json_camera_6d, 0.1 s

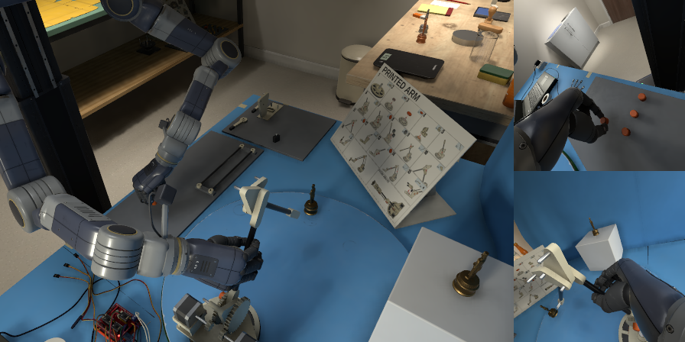R -13 135 736, 46 -7 89, 83 37 -41, 1, tips 15 37 124, 22 53 125, 5 54 125, -13 58 121, -27 52 109. L -281 80 1094, 3 77 64, 89 -30 33, 3, tips 15 -33 125, 16 -58 126, 7 -44 67, -10 -40 59, -21 -39 53. Base. Camera 816, -1 -76 -65
{"right": {"position": [-0.013, 0.135, 0.736], "rotation": [0.302, -0.926, -0.226, 0.835, 0.371, -0.407], "gripper": 0.001, "thumb": [0.015, 0.037, 0.124], "index": [0.022, 0.053, 0.125], "middle": [0.005, 0.054, 0.125], "ring": [-0.013, 0.058, 0.121], "little": [-0.027, 0.052, 0.109]}, "left": {"position": [-0.281, 0.080, 1.094], "rotation": [-0.448, -0.560, 0.697, 0.894, -0.305, 0.329], "gripper": 0.003, "thumb": [0.015, -0.033, 0.125], "index": [0.016, -0.058, 0.126], "middle": [0.007, -0.044, 0.067], "ring": [-0.010, -0.040, 0.059], "little": [-0.021, -0.039, 0.053]}, "base": [0.000, 0.000, 0.000]}

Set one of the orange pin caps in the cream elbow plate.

{"right": {"position": [-0.013, 0.135, 0.736], "rotation": [0.302, -0.925, -0.229, 0.834, 0.373, -0.406], "gripper": 0.000, "thumb": [0.016, 0.052, 0.119], "index": [0.021, 0.044, 0.121], "middle": [0.005, 0.049, 0.122], "ring": [-0.013, 0.057, 0.121], "little": [-0.026, 0.051, 0.109]}, "left": {"position": [-0.271, 0.069, 1.068], "rotation": [-0.428, -0.518, 0.741, 0.899, -0.331, 0.288], "gripper": 0.000, "thumb": [0.016, -0.038, 0.124], "index": [0.017, -0.053, 0.124], "middle": [0.007, -0.044, 0.066], "ring": [-0.010, -0.042, 0.059], "little": [-0.021, -0.040, 0.053]}, "base": [0.000, 0.000, 0.000]}
